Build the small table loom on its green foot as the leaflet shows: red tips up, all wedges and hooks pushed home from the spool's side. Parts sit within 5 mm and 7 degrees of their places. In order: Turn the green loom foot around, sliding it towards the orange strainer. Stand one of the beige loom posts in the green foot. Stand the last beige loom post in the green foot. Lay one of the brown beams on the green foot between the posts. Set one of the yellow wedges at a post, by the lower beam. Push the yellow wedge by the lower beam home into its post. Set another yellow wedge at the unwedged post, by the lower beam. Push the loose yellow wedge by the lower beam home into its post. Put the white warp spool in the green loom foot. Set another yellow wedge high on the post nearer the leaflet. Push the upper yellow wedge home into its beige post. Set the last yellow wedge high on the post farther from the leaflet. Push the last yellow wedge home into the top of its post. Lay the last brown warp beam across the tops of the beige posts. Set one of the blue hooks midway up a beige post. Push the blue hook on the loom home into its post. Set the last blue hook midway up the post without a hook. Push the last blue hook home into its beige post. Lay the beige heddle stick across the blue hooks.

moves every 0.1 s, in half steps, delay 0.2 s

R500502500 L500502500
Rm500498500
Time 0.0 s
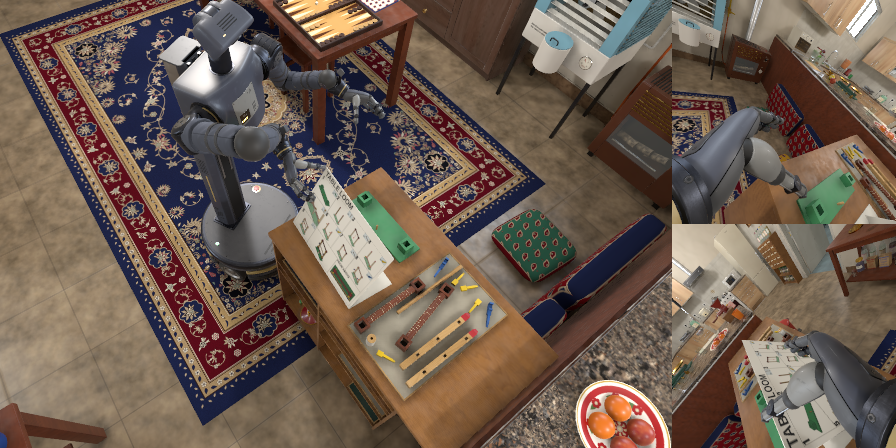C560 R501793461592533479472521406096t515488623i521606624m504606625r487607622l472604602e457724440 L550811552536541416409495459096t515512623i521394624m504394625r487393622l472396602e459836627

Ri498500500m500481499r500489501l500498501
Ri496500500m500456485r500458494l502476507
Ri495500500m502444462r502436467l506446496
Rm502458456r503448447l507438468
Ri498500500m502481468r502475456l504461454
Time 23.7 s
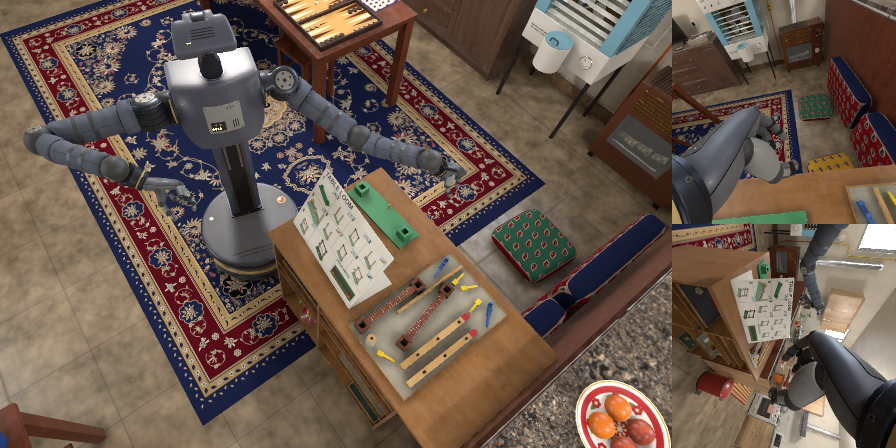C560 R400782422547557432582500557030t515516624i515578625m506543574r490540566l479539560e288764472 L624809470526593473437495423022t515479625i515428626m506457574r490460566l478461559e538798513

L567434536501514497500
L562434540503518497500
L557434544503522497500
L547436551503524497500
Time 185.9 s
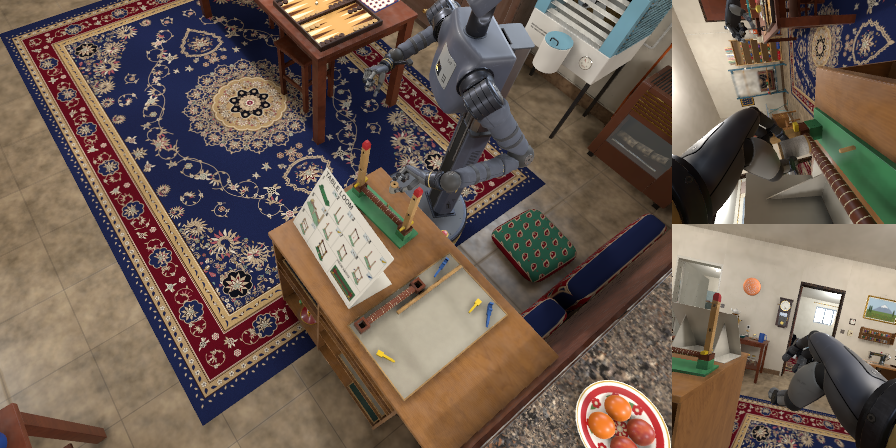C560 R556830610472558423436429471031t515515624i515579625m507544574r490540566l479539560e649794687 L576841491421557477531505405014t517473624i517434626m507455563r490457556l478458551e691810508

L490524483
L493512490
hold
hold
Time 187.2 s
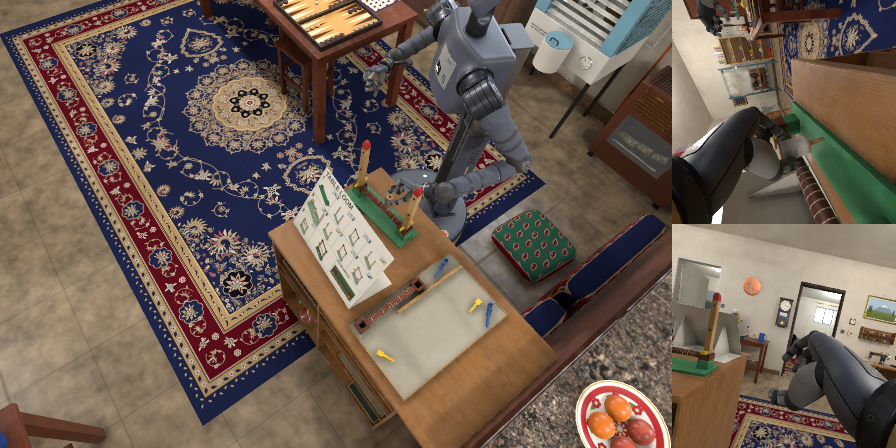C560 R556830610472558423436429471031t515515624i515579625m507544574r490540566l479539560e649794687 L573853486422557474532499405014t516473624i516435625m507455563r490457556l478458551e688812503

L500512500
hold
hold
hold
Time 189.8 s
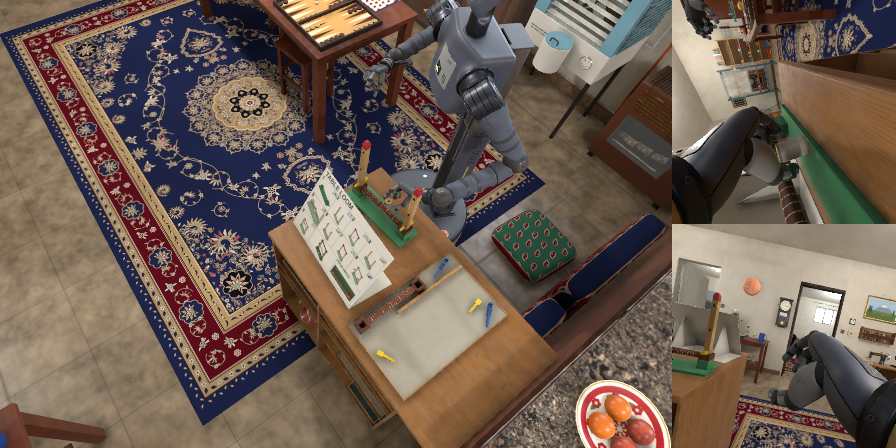C560 R556830610472558423436429471031t515515624i515579625m507544574r490540566l479539560e649794687 L573861486422557474531499405029t515483625i515424625m507456572r490459563l479461557e686814504

Lr500500501
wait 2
L507498501t501494500i500505500
L518490505
L528482509t500494500i500505500e532472499
L534478513t500495500i500505500e539462498
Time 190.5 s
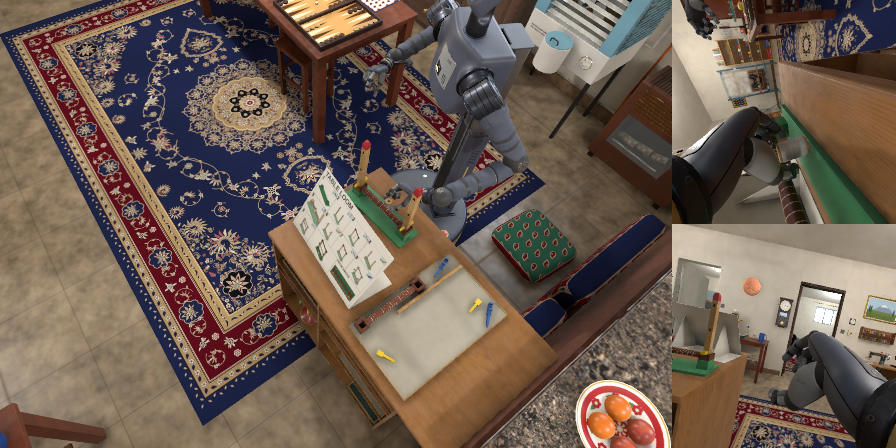C560 R556830610472558423436429471031t515515624i515579625m507544574r490540566l479539560e649794687 L574861486422557474531499405027t515483625i515425625m507457574r490460566l479461559e687813505

L534478518t500498500i500502500e540458497
L531478519t501492498i501508498m500500499r500500499l500499499e537462503
L529464520t500497499i500503499m499500500r500501500l500499500
L525448517t500491498i500509498m500500499r500500498l500499499
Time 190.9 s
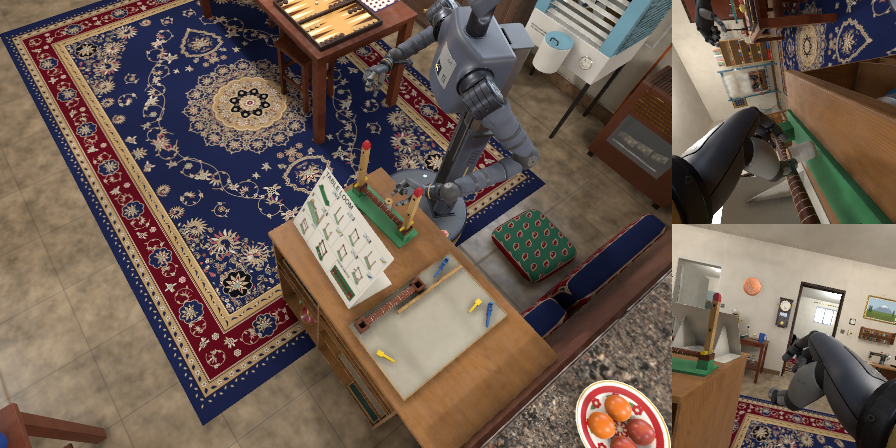C560 R556830610472558423436429471031t515515624i515579625m507544574r490540566l479539560e649794687 L581856489422557474531499405017t515476625i515431625m507457574r490460566l479461559e694806505

L522448514t499500500i499499500m500500501r500500501l500500501
L516456510t500494499i500505499m500500499r500499499l500500499
L509476505t500505501i500495501m500500501r500500501l500501501
hold
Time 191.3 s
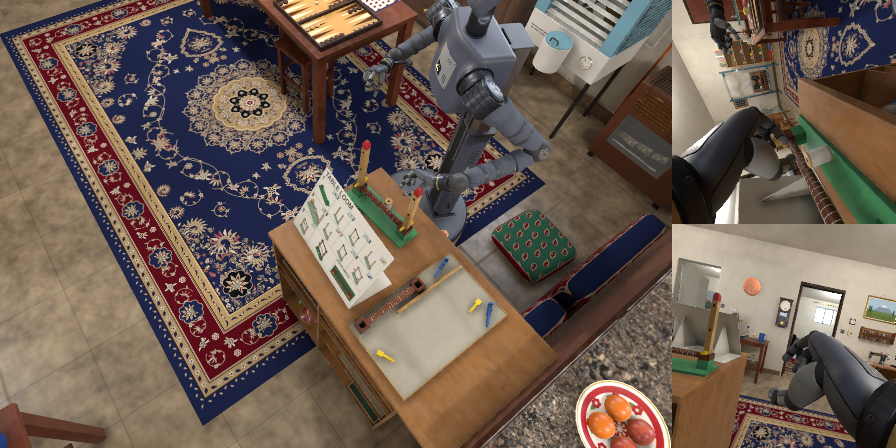C560 R556830610472558423436429471031t515515624i515579625m507544574r490540566l479539560e649794687 L586846493422557474531499405007t515469623i516437624m506457573r490460565l479460559e701798507

hold
Li499498501
hold
B500500497
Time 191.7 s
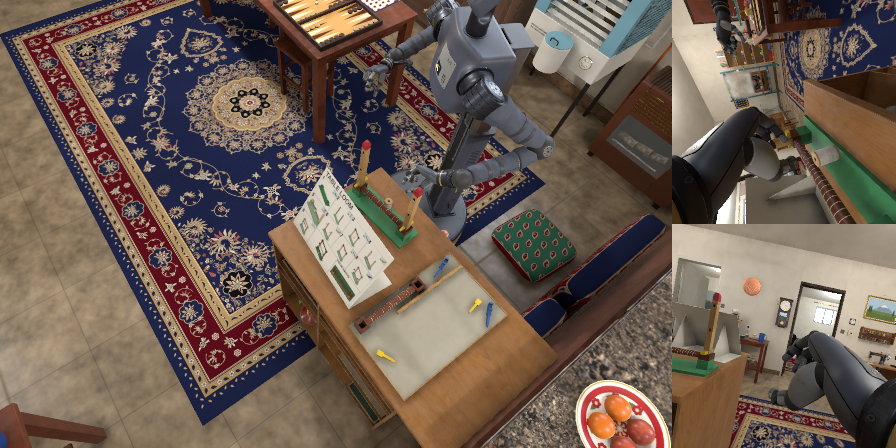C560 R556830610472558423436429471031t515515624i515579625m507544574r490540566l479539560e649794687 L587842494422557474531499405014t515474624i515432625m507457574r490460566l478461560e703796507

B500500490
B500500483
B500500476
L499502503 B500500470
B500500464
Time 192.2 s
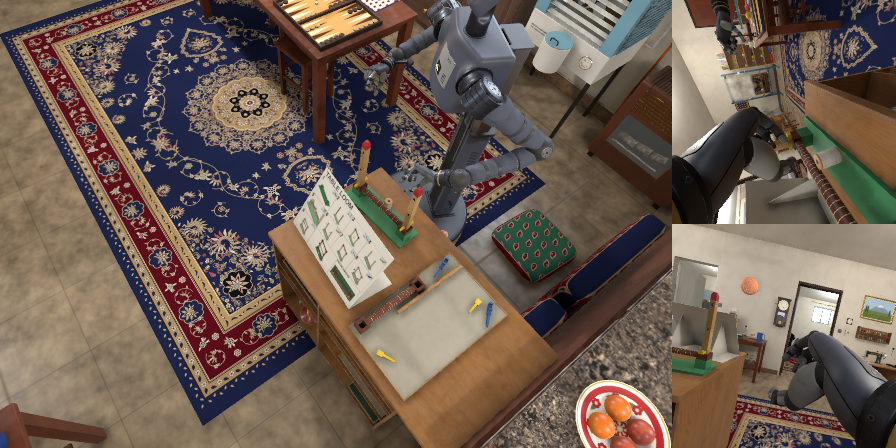C560 R557830612470558424435429472031t515515624i515579625m507544574r490540566l479539560e652794687 L585842495421557476528499404014t515474624i515432626m507457574r490460566l478461560e701796506

R501502502 L500502500 B500500458
B500500453
B500500447
L500502500 B500500442
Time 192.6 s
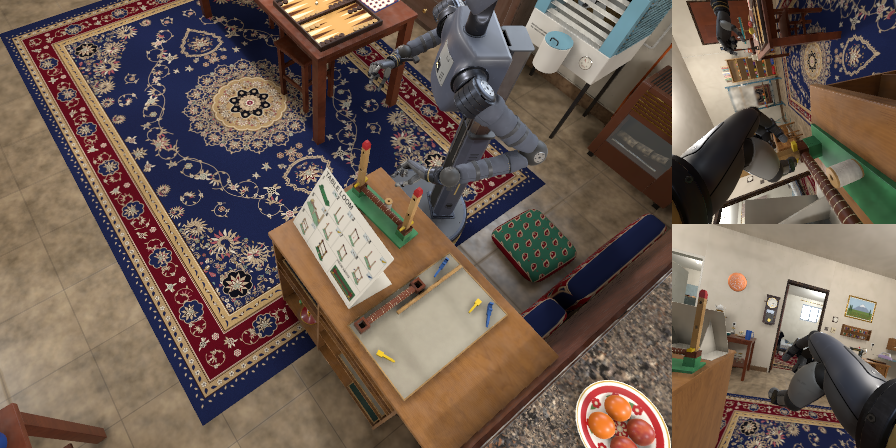C560 R561830621462558428432429480031t515515624i515579625m507544574r490540566l479539560e665794685 L577842502419557485518499402014t515474624i515432626m507457574r490460566l478461560e693796500

B500500438
B500500434
B500500429
B500500426
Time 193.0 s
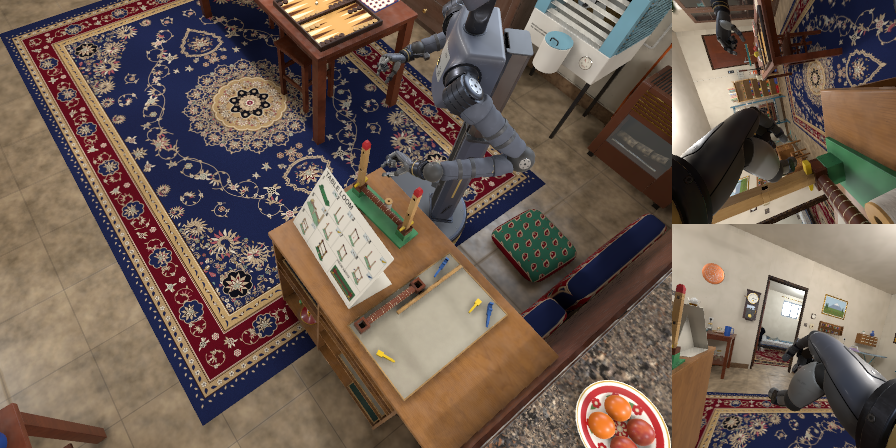C560 R571830635450558436430429492031t515515624i515579625m507544574r490540566l479539560e684794679 L566842515418557499500499400014t515474624i515432626m507457574r490460566l478461560e679796492

B500500423
B500500421
B500500419
B500500418
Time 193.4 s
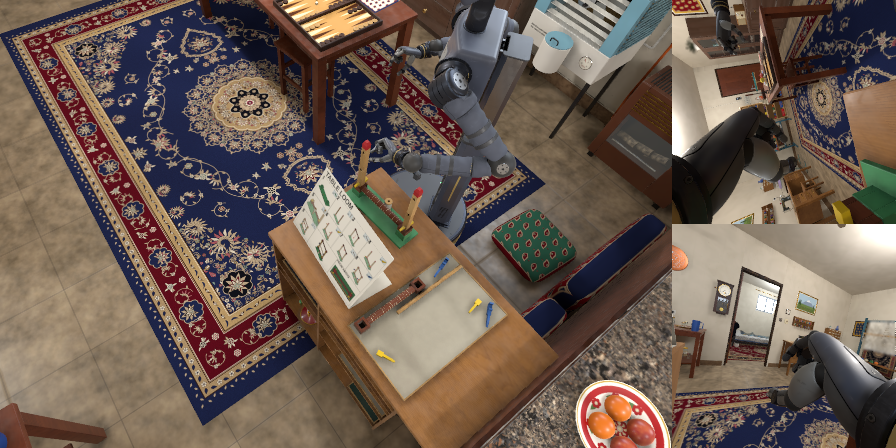C560 R587830649436558449430429508031t515515624i515579625m507544574r490540566l479539560e707794667 L554842534420557518478499403014t515474624i515432626m507457574r490460566l478461560e660796486

B500500417
B500500417
B500500417
B500500418
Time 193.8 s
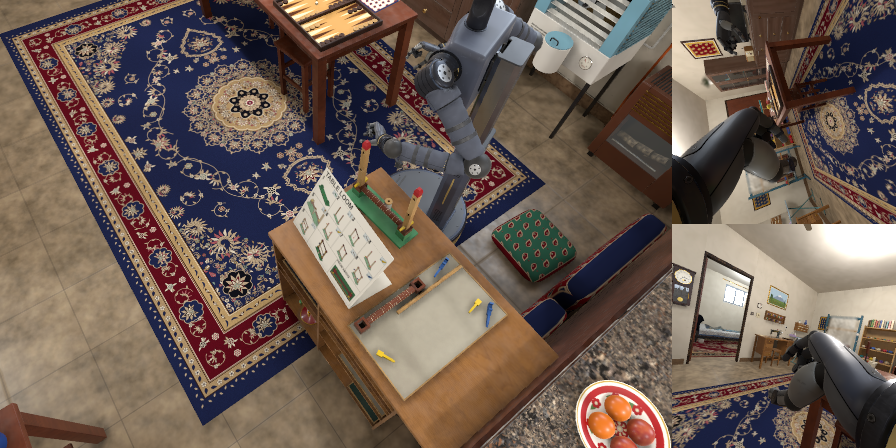C560 R608830661426558466434429525031t515515624i515579625m507544574r490540566l479539560e728794648 L547842557427557537454499411014t515474624i515432626m507457574r490460566l478461560e638796484

B500500419
B500500421
B500500424
B500500428
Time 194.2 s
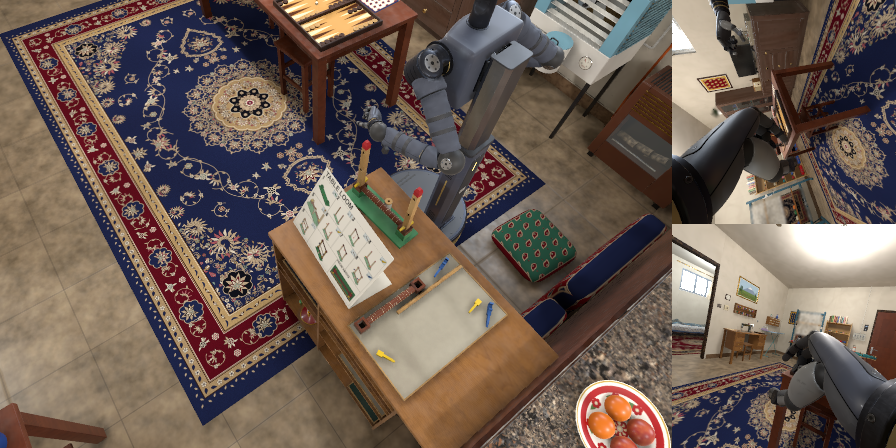C560 R631830667419558486442429541031t515515624i515579625m507544574r490540566l479539560e744794624 L546842582438557555433499426014t515474624i515432626m507457574r490460566l478461560e615796488

B500500431
B500500435
B500500439
B500500444
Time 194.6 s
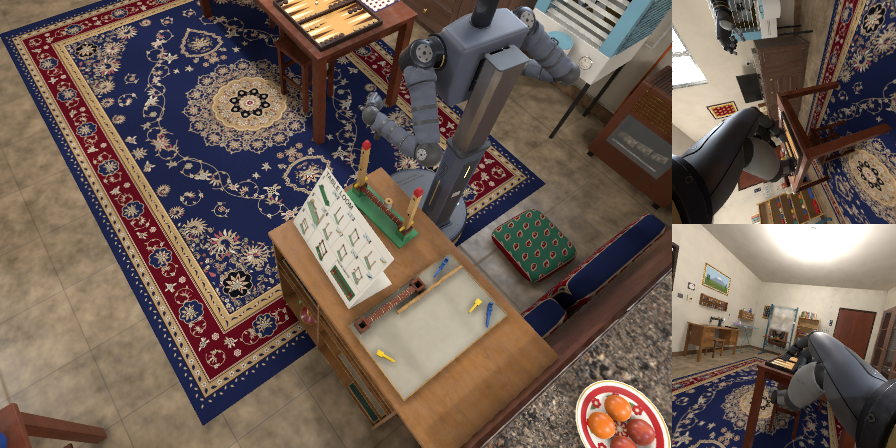C560 R652830667418558505453429553031t515515624i515579625m507544574r490540566l479539560e753794600 L551842603452557567418499443014t515474624i515432626m507457574r490460566l478461560e597796497

B500500449
B500500455
B500500461
B500500467
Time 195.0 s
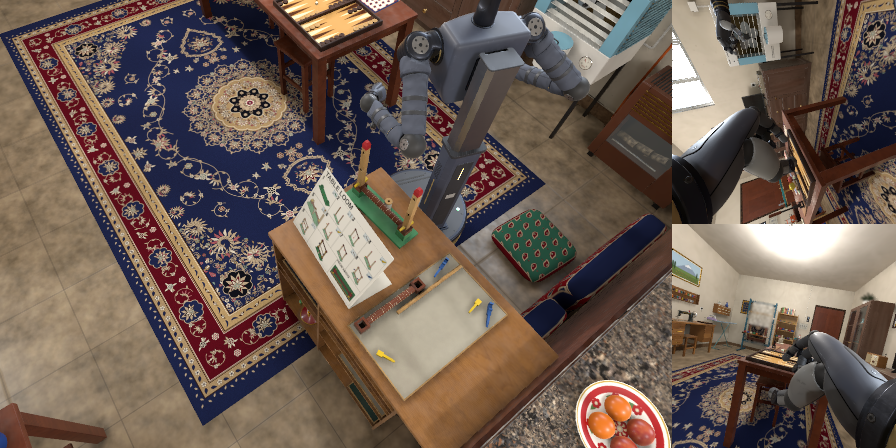C560 R669830664420558519463429561031t515515624i515579625m507544574r490540566l479539560e756794580 L557842619465557574409499458014t515474624i515432626m507457574r490460566l478461560e584796506

B500500473
B500500479
B500500486
R498504501 L499502498 B500500493
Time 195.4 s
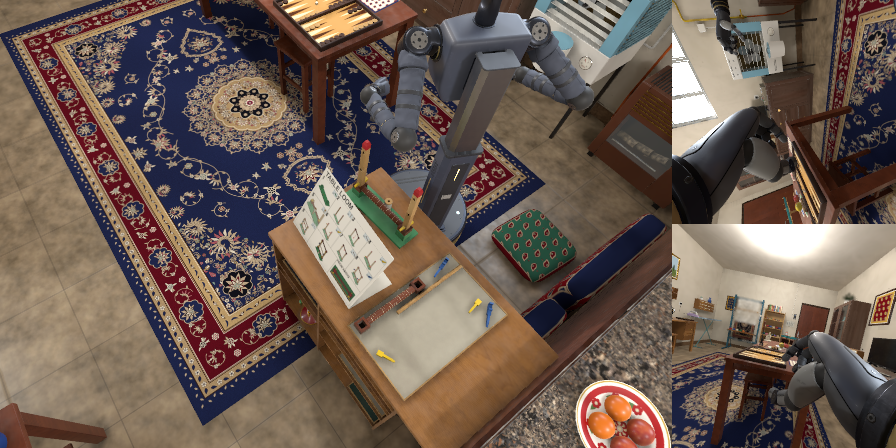C560 R678830661423558527470429564031t515515624i515579625m507544574r490540566l479539560e756794568 L563842628473557578405499468014t515474624i515432626m507457574r490460566l478461560e577796513

B501500501
B504500510
B509500521
R499502503 B514500533
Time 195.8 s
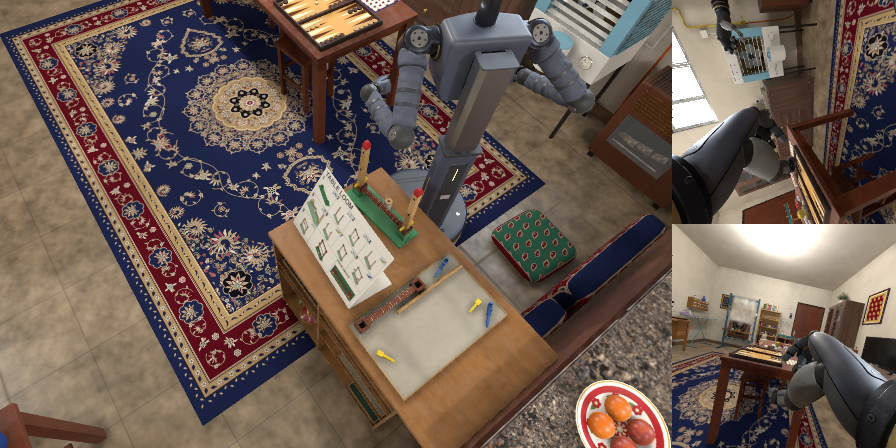C560 R680830660424558529472429565031t515515624i515579625m507544574r490540566l479539560e756794566 L564842630475557578405499470014t515474624i515432626m507457574r490460566l478461560e576796514

R498502505 L497504503 B519501543
B523501552
L498504501500498500500 B526501558
R498504501 B528502565
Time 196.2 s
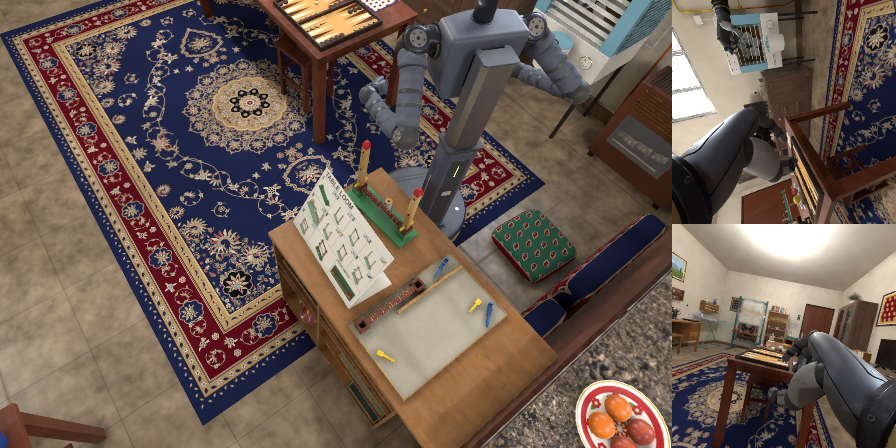C560 R671830669421558522466429562031t515515624i515579625m507544574r490540566l479539560e755794582 L558842628468557576408499462014t515474624i515432626m507457574r490460566l478461560e581796514

B531502572
R498502501 L499502498 B533502574
B534502575
B534503577
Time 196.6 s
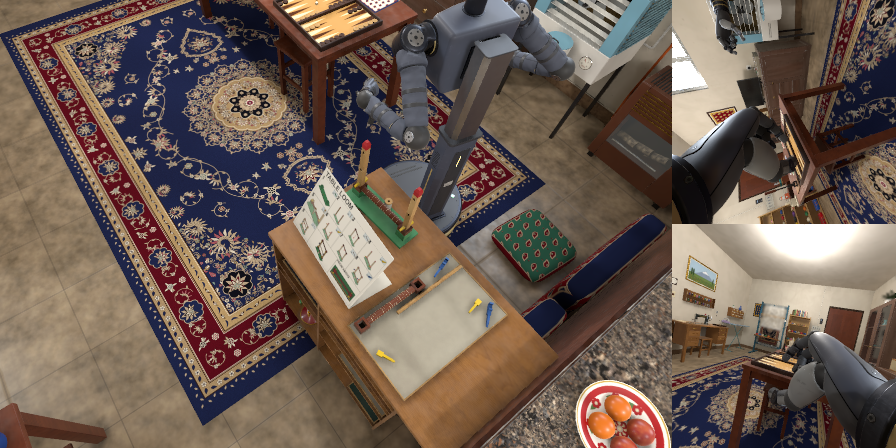C560 R648830685418558506454429554031t515515624i515579625m507544574r490540566l479539560e748794616 L546842622453557567418499443014t515474624i515432626m507457574r490460566l478461560e591796515

B533503577
R499502498 B532503573
B531502567
B528502562
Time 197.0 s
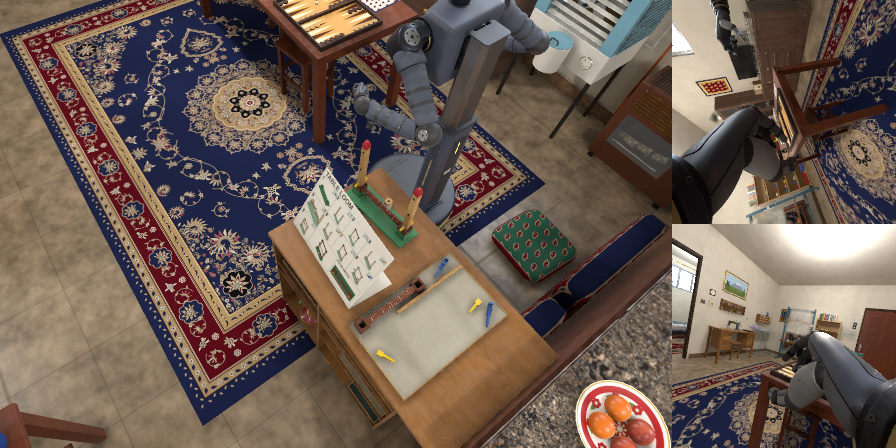C560 R617830698419558486442429541031t515515624i515579625m507544574r490540566l479539560e731794655 L533842612438557554434499425014t515474624i515432626m507457574r490460566l478461560e603796519

B525502557
B522502549
B518501538
R502502499 L500502500 B513501529
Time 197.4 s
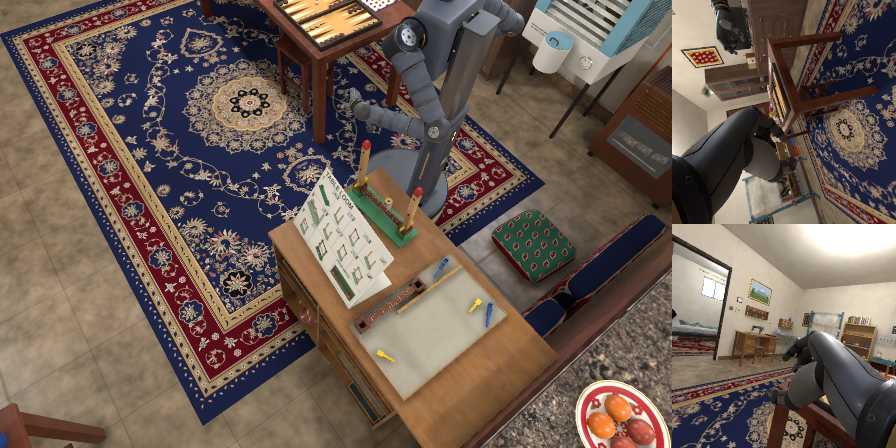C560 R590830702424558470435429529031t515515624i515579625m507544574r490540566l479539560e710794683 L524842602428557541450499414014t515474624i515432626m507457574r490460566l478461560e611796524

B508501520
B504501510
R504502500 L502502499500502500500 B504501509
B510501520
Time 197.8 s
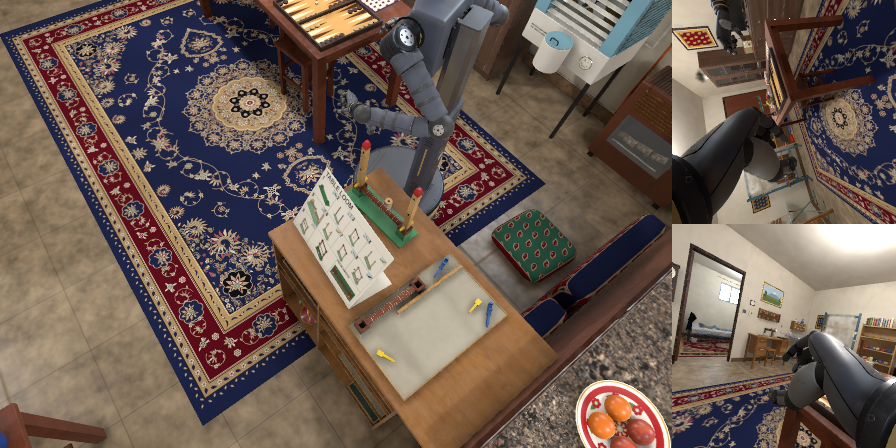C560 R576830703427558463433430523031t515515624i515579625m507544574r490540566l479539560e698794695 L520842596425557534458499409014t515474624i515432626m507457574r490460566l478461560e614796527

R498502501 B520501536
R492504501 B528502548
B533502556
L497504499 B537502561
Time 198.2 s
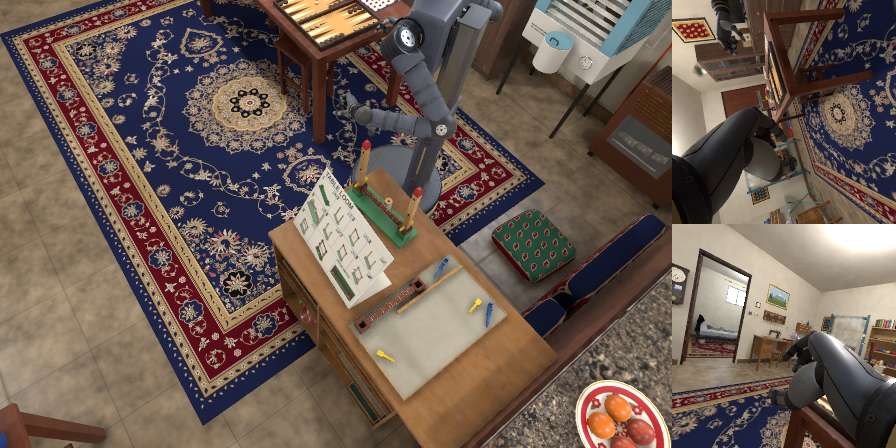C560 R568830702429557459432429518031t515515624i515579625m507544574r490540566l479539560e688794702 L519842592423556529464499407014t515474624i515432626m507457574r490460566l478461560e616796530

L501502497500498500500 B538503564
B537503565
B533502558
B528502547
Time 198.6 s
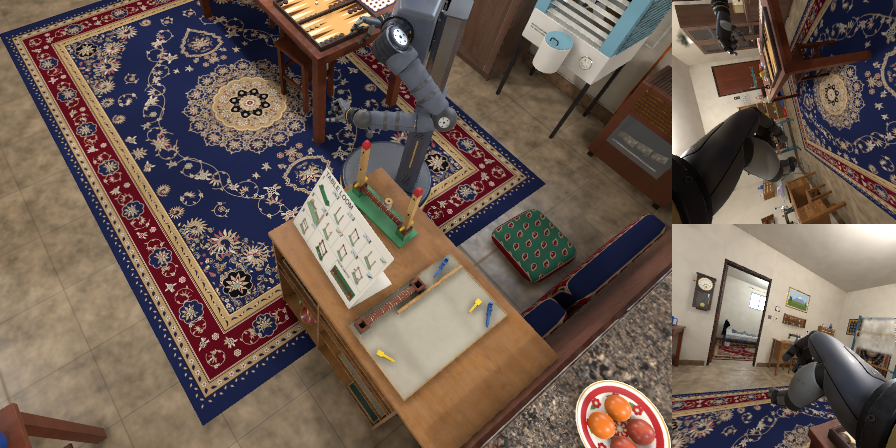C560 R537830699439558446429429505031t515515624i515579625m507544574r490540566l479539560e656794722 L511842581419557513483499401014t515474624i515432626m507457574r490460566l478461560e619796539

B521501536
B512501521
B505501510
R507500501 B507501514
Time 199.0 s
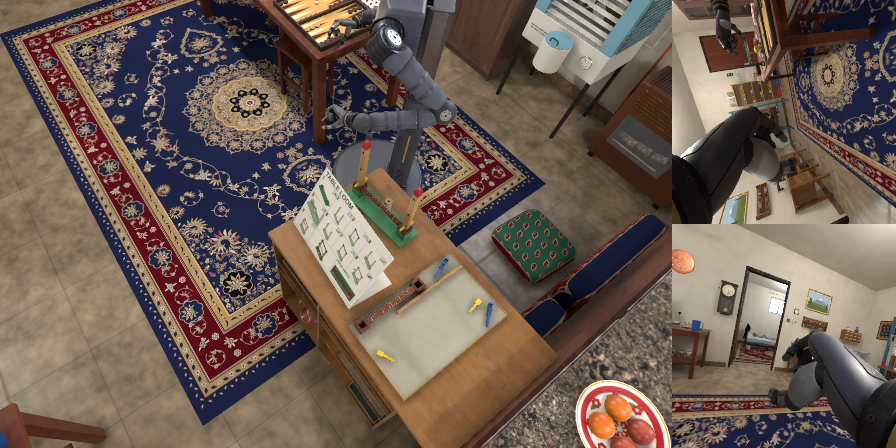C560 R513830692448558437429430494031t515515624i515579625m507544574r490540566l479539560e628794734 L505843572418557500499499400014t515474624i515432626m507457574r490460566l478461560e619796547

L503502501 B516501529
R494504501 B526502543
R487506499 B535502552
B540502557
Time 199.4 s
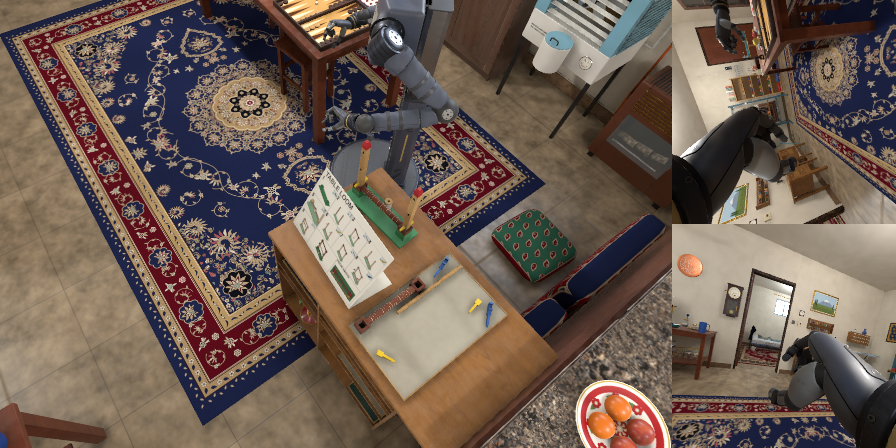C560 R508830688451557434430429490031t515515624i515579625m507544574r490540566l479539560e617794736 L506842568417556495505499400014t515474624i515432626m507457574r490460566l478461560e620796550

B541503561
L504502498 B540503562
B536502554
B529501543
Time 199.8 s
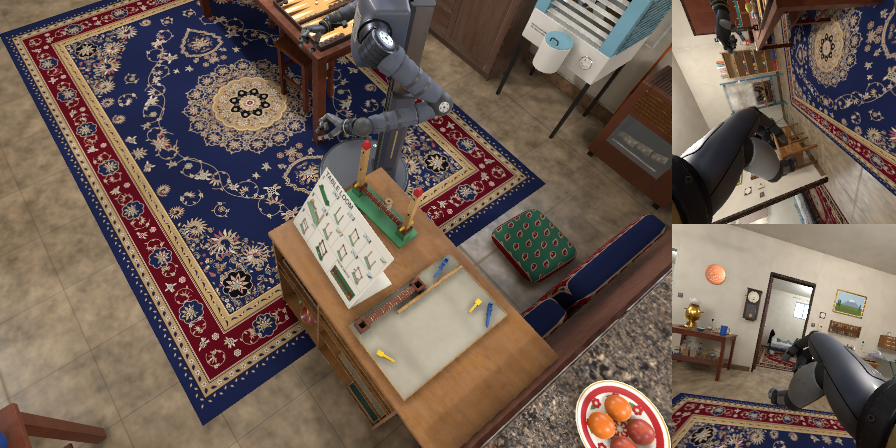C560 R479830674465558426433429477031t515515624i515579625m507544574r490540566l479539560e580794742 L500842555420557480523499403014t515474624i515432626m507457574r490460566l478461560e617796559

B520501530
B510501515
R508500503 L505500502 B505500504
B508500504
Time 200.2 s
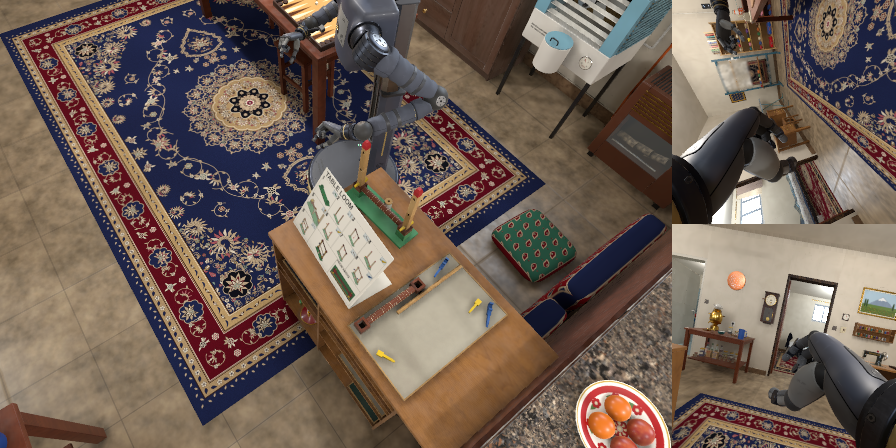C560 R460831659476558422437430467031t515515624i515579625m507544574r490540566l479539560e550794741 L498843545424557469537499407014t515474624i515432626m507457574r490460566l478461560e613796565

L500502500 B517501509
B527501513
B536501511
B544500512
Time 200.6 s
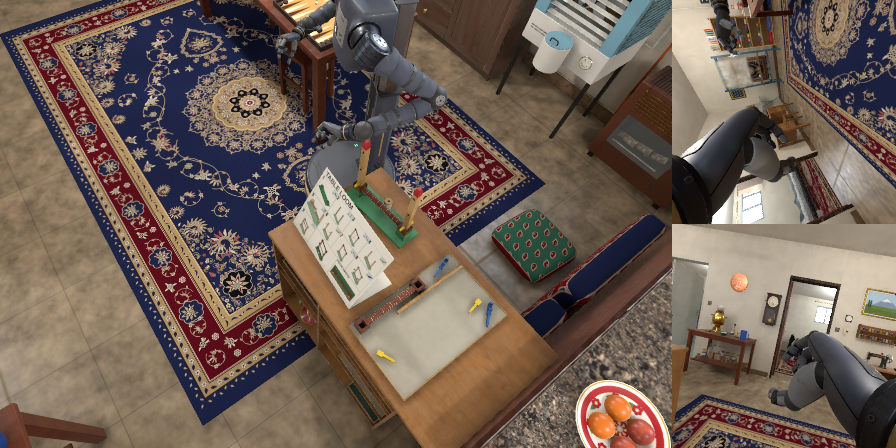C560 R457830656478557421438429466031t515515624i515579625m507544574r490540566l479539560e543794740 L498842543424556467539499408014t515474624i515432626m507457574r490460566l478461560e611796566

B550501516
B555501521
B560501523
R497504497 B564501524
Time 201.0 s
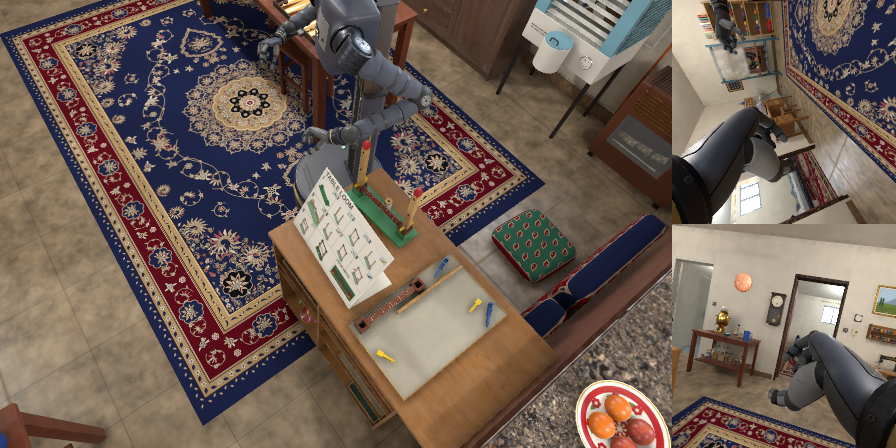C560 R436830646482558420440429462031t515515624i515579625m507544574r490540566l479539560e518794735 L484842535427557463544499410014t515474624i515432626m507457574r490460566l478461560e596796564

B567501527
B568501528
B568501528
B566501528
